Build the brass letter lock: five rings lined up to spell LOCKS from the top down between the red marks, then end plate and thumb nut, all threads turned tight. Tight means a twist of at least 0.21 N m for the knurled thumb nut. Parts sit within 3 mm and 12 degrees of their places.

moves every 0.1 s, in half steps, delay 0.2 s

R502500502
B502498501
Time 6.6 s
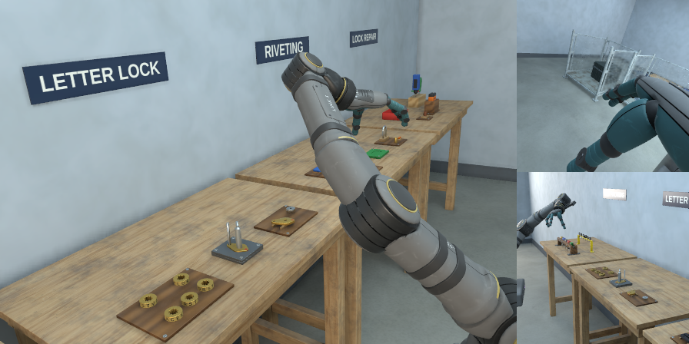C519 R562552465532583546595475479080t513490603i518589604m503590605e540564383

B509494504
B518488508
B528482512
B536476516
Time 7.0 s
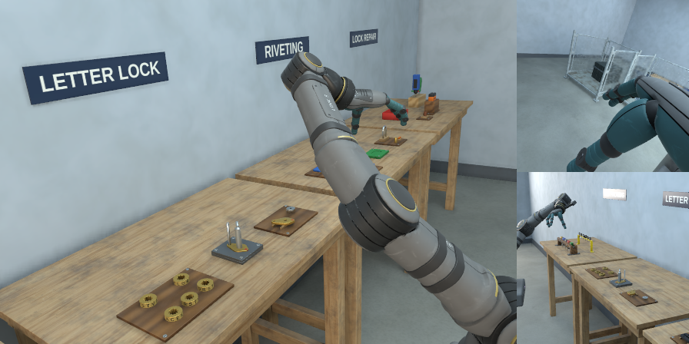C519 R561552466531583547595475480080t513490603i518589604m503590605e540564385

B543472520
B549468522
B554465524
B557463525
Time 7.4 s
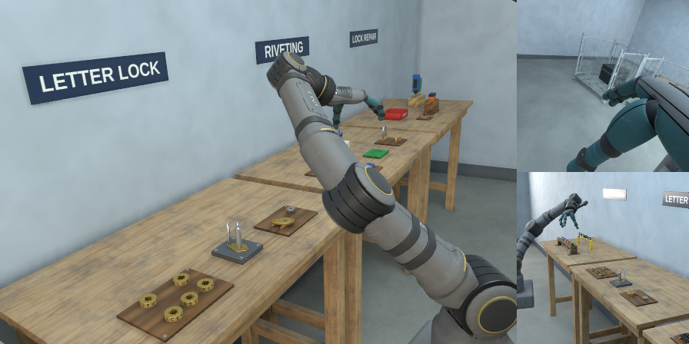C519 R553552484529583548596475485080t513490603i518589604m503590605e536564399

R500500504 B559463526
B559463526
B557464526
B553465524
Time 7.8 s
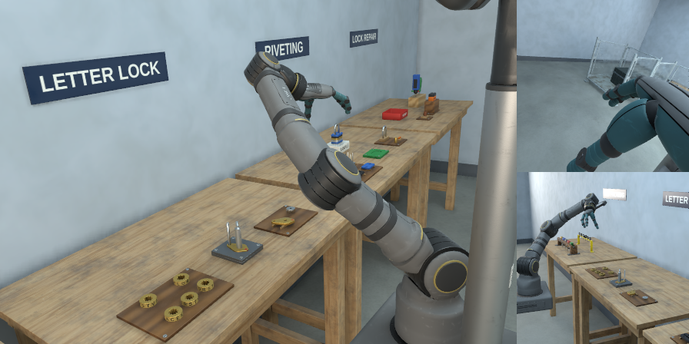C519 R539552508525583550597475492080t513490603i518589604m503590605e529564422

B548468522
B542472519
B535478516
B526483512
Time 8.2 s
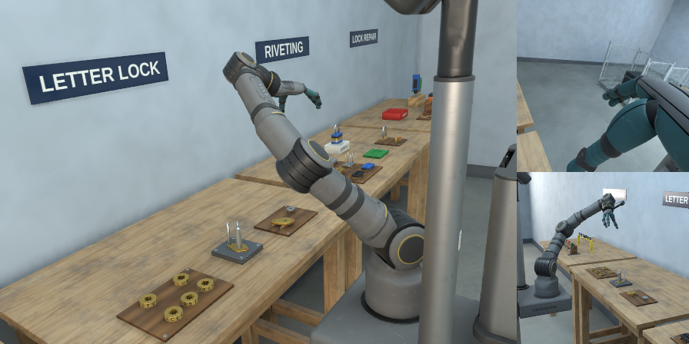C519 R524552530522583552597475498080t513490603i518589604m503590605e520564443

B517488508
B508494503
hold
hold
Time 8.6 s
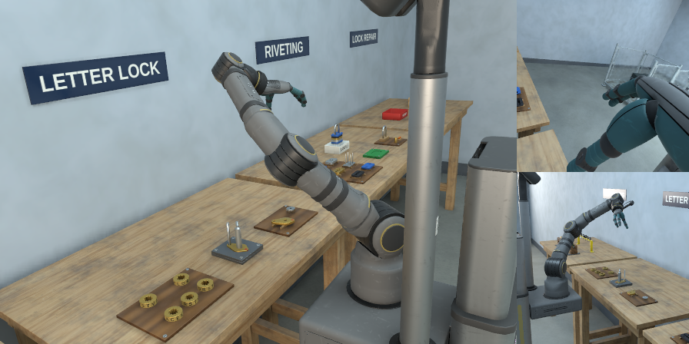C519 R517552539520583552597475502080t513490603i518589604m503590605e515564454

hold
hold
hold
R500492502e500492500
R500478502e500478500
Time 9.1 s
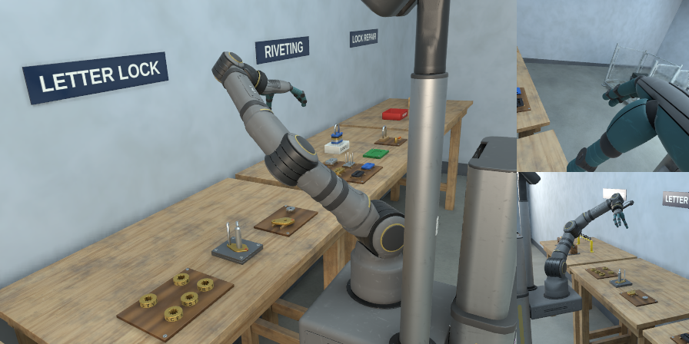C519 R517552539520583552597475501080t513490603i518589604m503590605e515564455

R502458502e500460502
R502442502e502448504
R502432502e501442508
R500434502e502440506
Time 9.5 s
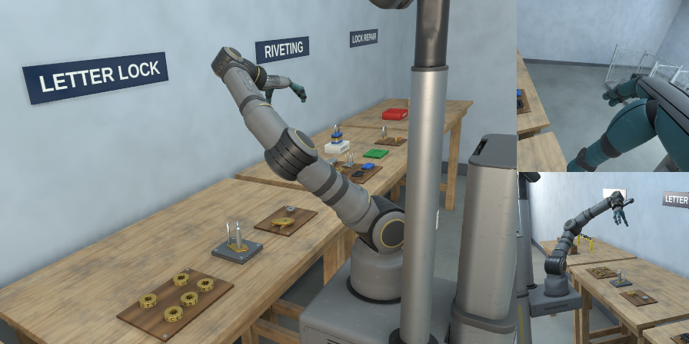C519 R517548539520583552597475501080t513490603i518589604m503590605e515561455

R500444502e500442500
R500460502e499450492
Re497468490
hold
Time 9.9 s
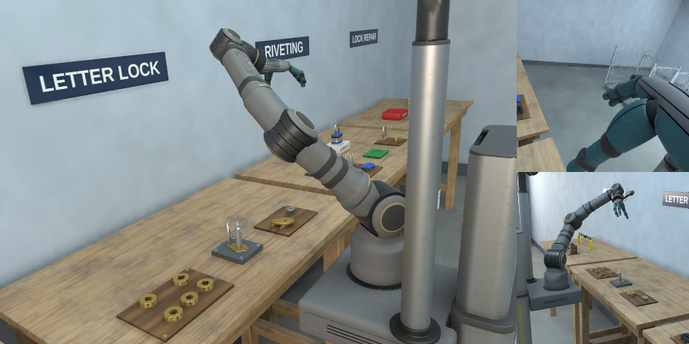C519 R517538539520583552597475501080t513490603i518589604m503590605e515552456

hold
hold
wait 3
Ri501500500m501500500
Ri502500500
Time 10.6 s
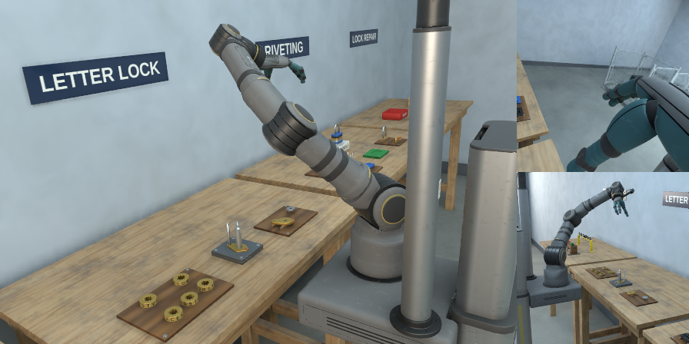C519 R517536539520583552597475501080t513490603i518589604m504590605e515548454

Rm502500500
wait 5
R500498500
R498494496502498502500
R497490490504496504500
R495486484506492506500
R494482477507490509500e522484470
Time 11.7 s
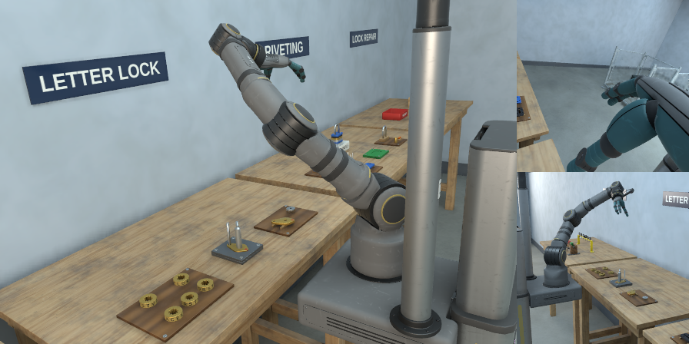C519 R517535538520583553597476502080t513490603i520589604m506590605e515548454

R492478471509488511500e529480462
R492476467509488513500e535476458
R493474465509486515500e541476455
R493476465509482517500e548472453
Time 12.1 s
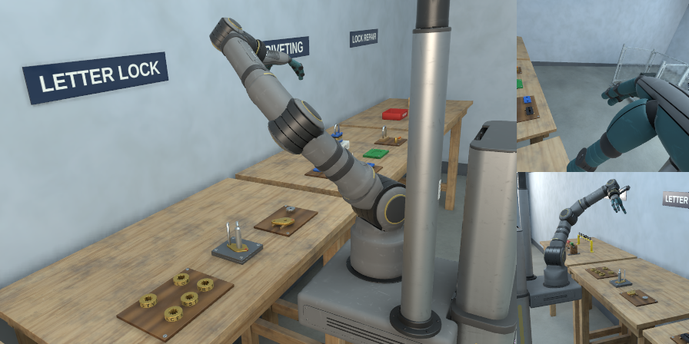C519 R516532534512581557598480506080t513490603i520589604m506590605e518546450

R493478465509480519500e558472454
R492482467507480521500e565470457
R492486469504478522500e573468461
R490494475502476522500e579468468
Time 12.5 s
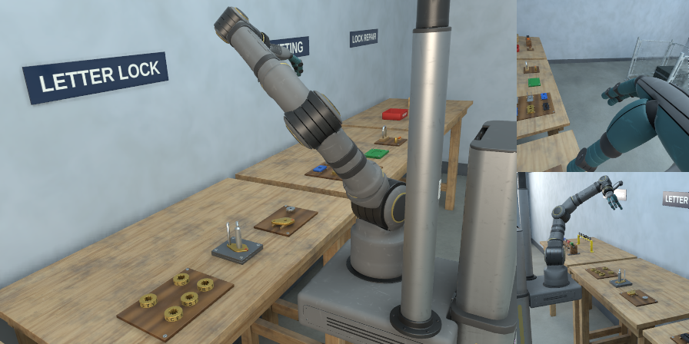C519 R514529528499579562598489515080t513490603i520589604m506590605e525542442

R487502479500474522500e584468476
R481512485496472522500e587470488
R473524490494472522500e588470500
R462536493491470519500e585470512
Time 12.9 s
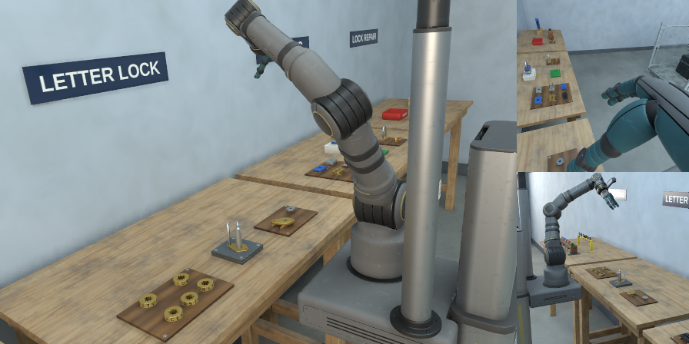C519 R512527524481576562596501528080t513490603i520589604m506590605e537537437

R450550494489470515500e580472526
R438562491485468511500e571474537
R427574487485466507500e561478549
R415584478484464505500e548480556
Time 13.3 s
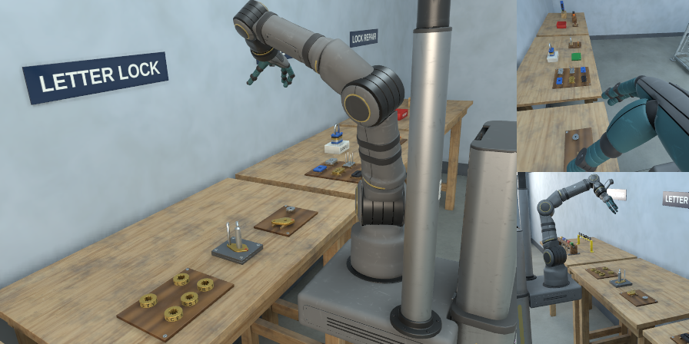C519 R505533522463576554589513543080t513490603i520589604m506590605e551532438

R404594467484464501500e536484561
R399604453484462497500e520486562
R396612436486460493500e506490561
R398618420489460489500e492494558
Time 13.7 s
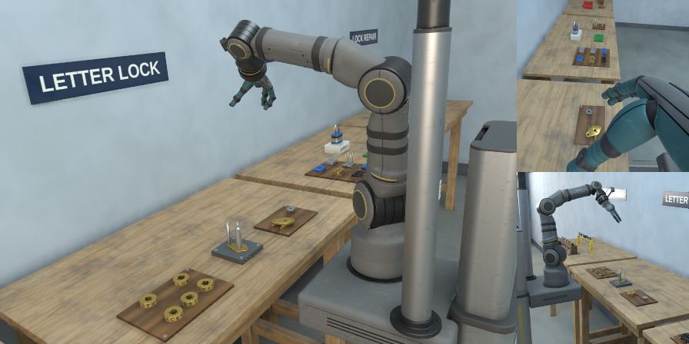C519 R492547517453579539579519558080t513490603i520589604m506590605e560529446

R401622407491460487500e480496553
R409624395493458485500
R420624384495458484500
R433622377497458484500
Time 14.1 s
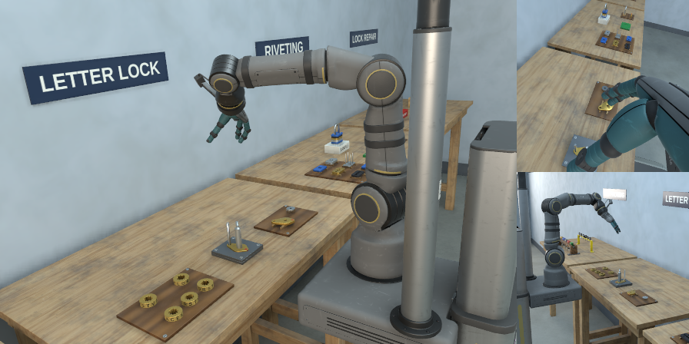C519 R476566504451584524566518573080t513490603i520589604m506590605e560527456

R447618374499460482500e453508515
R461612375501460484500
R473608376503460484500
R485602379505462484500
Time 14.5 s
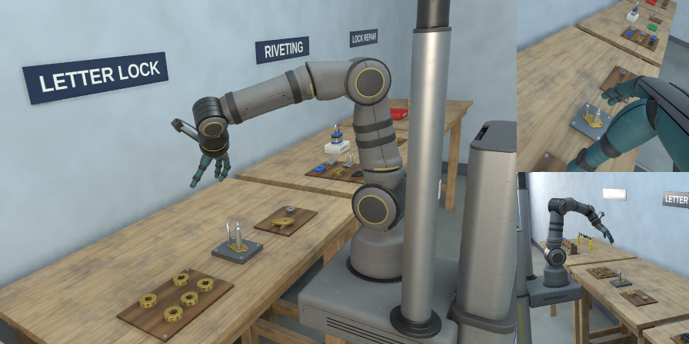C519 R465586485455589512550513586080t513490603i520589604m506590605e553528461

R496594387507464486500e457510483
R503584398507468488500e464510475
R509574410507470490500e470510472
R514564423507474492500e476510476
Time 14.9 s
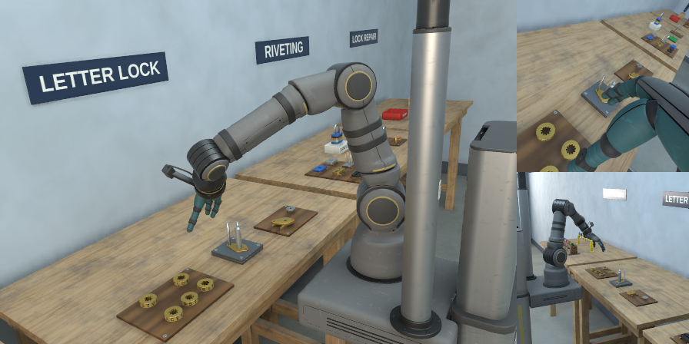C519 R463602465461592507532507595080t513490603i520589604m506590605e545530460

R515554437505478492500e480508478
R514544449504482494500
R511532461502486496500
R510524473502488496500
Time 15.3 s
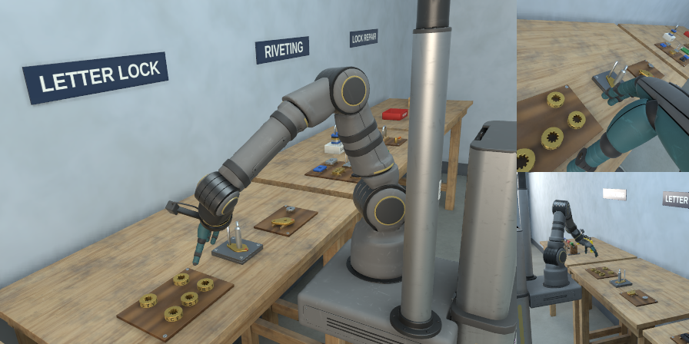C519 R465613452465593505518502598080t513490603i520589604m506590605e541531455

R507514484
hold
hold
hold
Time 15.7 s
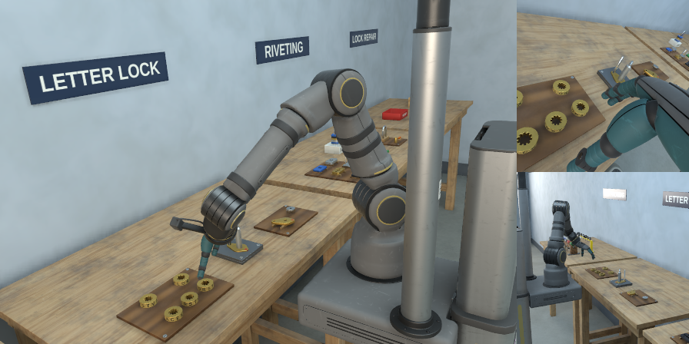C519 R467617447466594504512500599080t513490603i520589604m506590605e539532454

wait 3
R500498504
hold
hold
R497514520t500504501i500493501m500496500
R491530539500500498500t500509501i500487501m500490500
R485554565t500511501i500486501m500488500
R480572583498500496500t500513500i500489500m500488500
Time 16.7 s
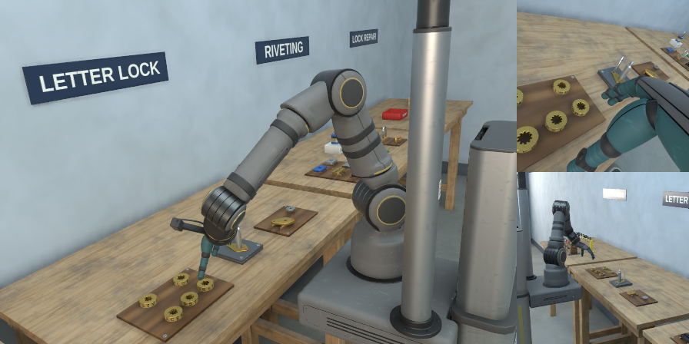C519 R466617448466594504512500599080t513490604i520587605m506589605e539532454

R479582595498500496500t500511500i500496500m500489500
R479584595498500496500t500504500i500496500m500495500
R482572583t500501500i500501500m500499500
R487558567500500498500t500508500i500496500m500497500
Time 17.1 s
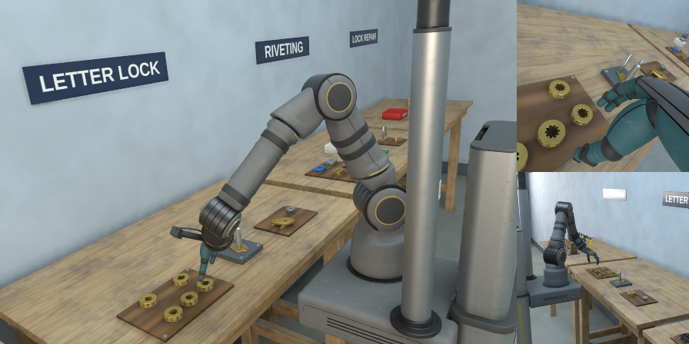C519 R463627459468595504512500599055t513505605i520572606m505574605e533534456

R493534542500500498500t500502500i500499500m500498500
R496518522t500507500i500497500m500496500
Rt500499500i501500500m500499500
hold
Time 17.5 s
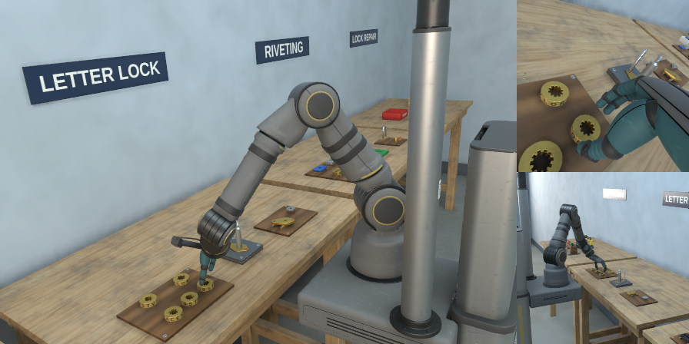C519 R461638470470595504512500599047t513510605i520570606m505570605e527538458

Rm500501500
hold
Rt500499500i499500500
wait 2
R500498500
hold
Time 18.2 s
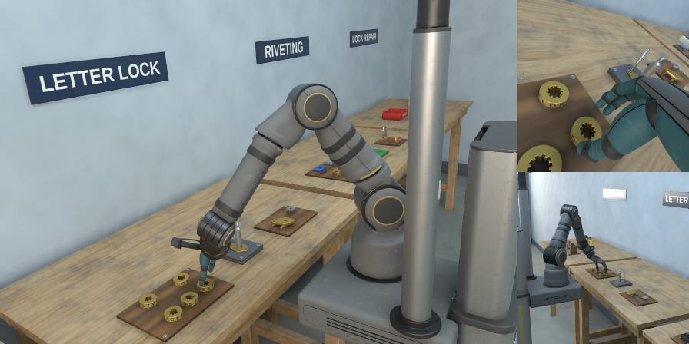C519 R461638471470595504512500599048t513509605i520570606m505570605e526538458

hold
R500512502
R500524504
R498534504
R498534504
R500526502
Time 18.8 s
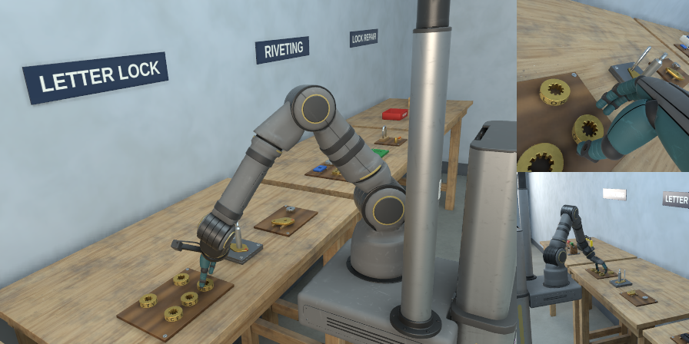C519 R460640471470595504512500599048t513509605i520570606m505570605e525539458

hold
hold
Rt500502500i500498500m500497500
Rt500505500i500496500m500495501
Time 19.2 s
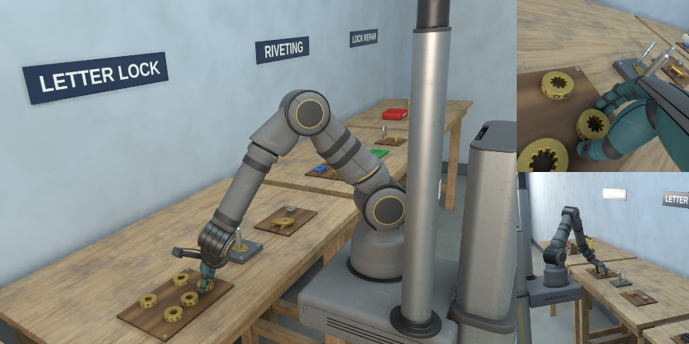C519 R460644471470595504512500599048t513509605i520570606m506570605e523541458

Ri500496500
Rt500504500i500495500
Rt500504500i500495500m499495500
Rt500504500i500494500m499494500
Rt500504500i500494500
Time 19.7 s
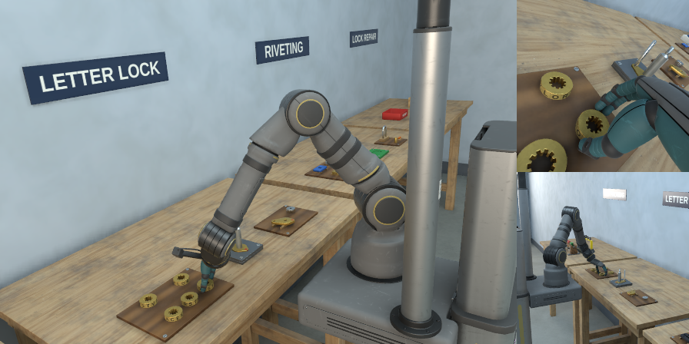C519 R460644472470595505512499599041t513513605i520565606m506568606e523541458

Rt500499500i500499500m499494500
hold
Rm500494500
hold
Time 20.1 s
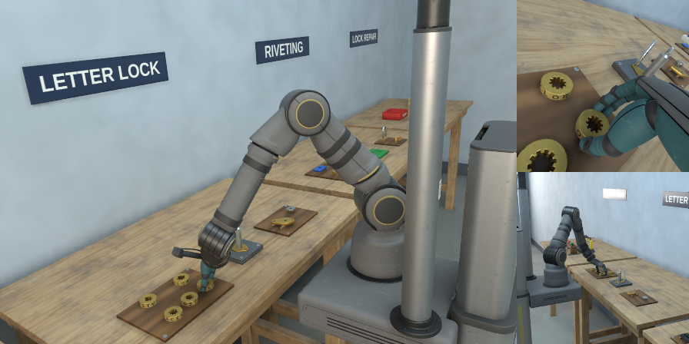C519 R460644472470595505512499599037t513514605i520562606m506565605e523541458

Rm500494500
Rm499494500
hold
Rt500505499i500496499m499498499
Rt501511499i500494499m499496499
Rt501516497i500492498m499494498
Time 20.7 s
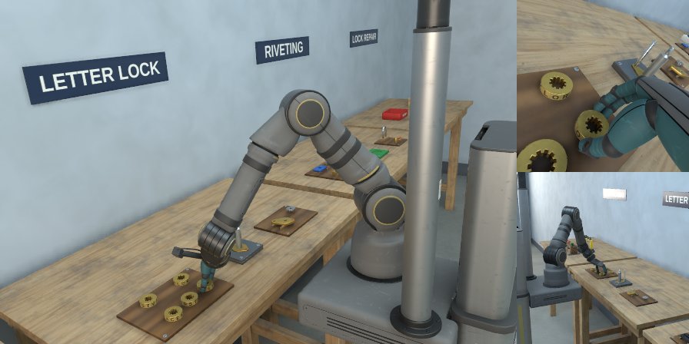C519 R460644472470595505512499599036t513513605i520562606m506561606e523541458

hold
Ri499491498m500492498
hold
hold
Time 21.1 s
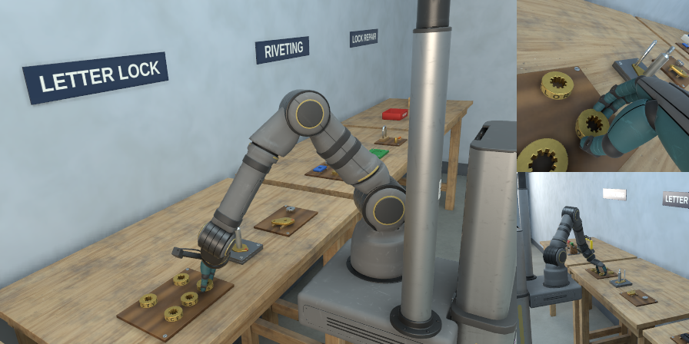C519 R460644472470595504512499599033t512516604i521561605m505561605e522541458

R500482500
R502460504498498500500
R509430521500494500500t501512498i499492499m499495499
R519414541500488500500t501510498i499494499m500496499
R531414566500482500500t501511498i499493499
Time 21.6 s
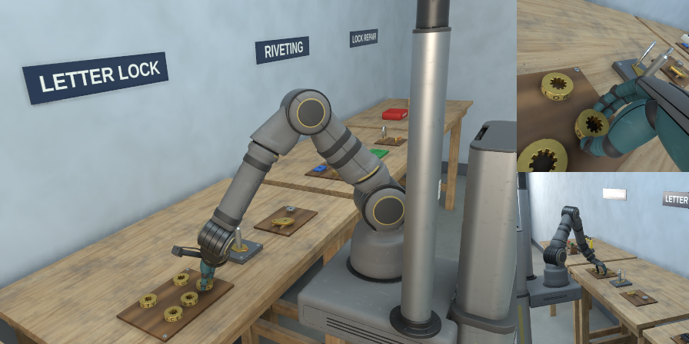C519 R460642471470595504512500599032t512515604i521561605m506560605e524540458

R540420589500478500500t501512498m500495499
R547428602502476500500t502514497i498492498
R548434608502476500500t502515497m500494498
R550444612502476500500
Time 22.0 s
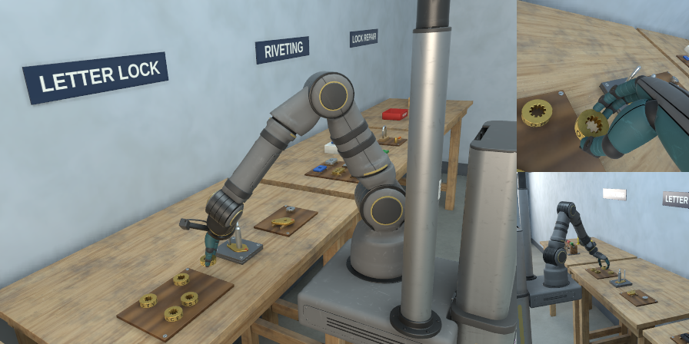C519 R464629480470595501504500600033t512515604i521561606m506560605e537532461

R552456614502476500500i499491498
R554476616502478500500
R552492610502480500500
R543504593502484500500
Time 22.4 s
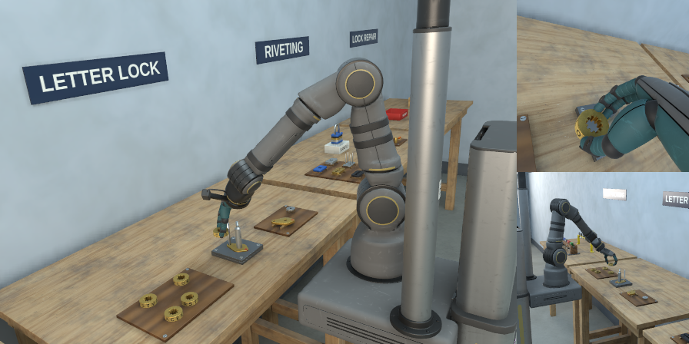C519 R471620497470595498490499599032t513515604i520561605m506560605e552528462

R533508573500488500500
R521508546500492500500
hold
hold
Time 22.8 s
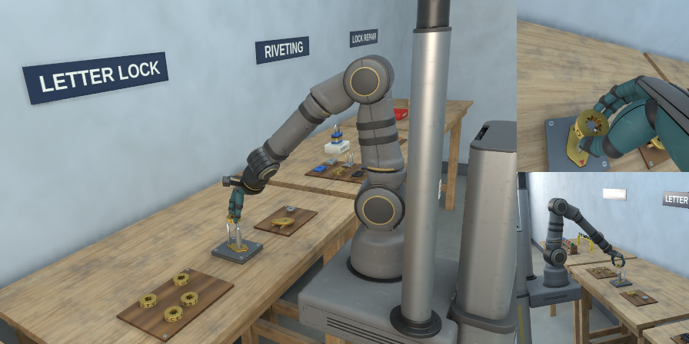C519 R479619513470595495480498598032t513515604i520561605m506560605e556527463

hold
hold
R500506500502498500500
R498516498502496502500
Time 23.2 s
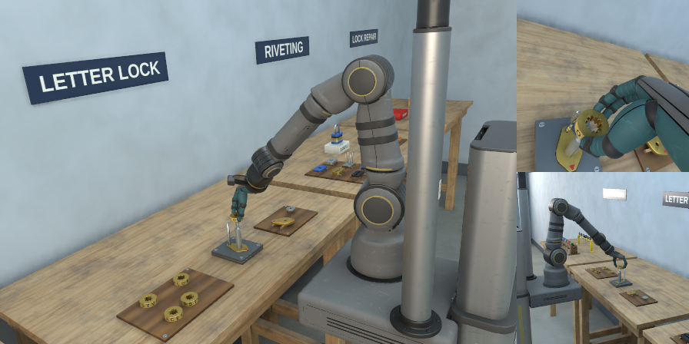C519 R480620516470595495478498598032t513515604i520561605m506560605e556527464

R498526498
R498530498
R500532500500498500500
R500534500
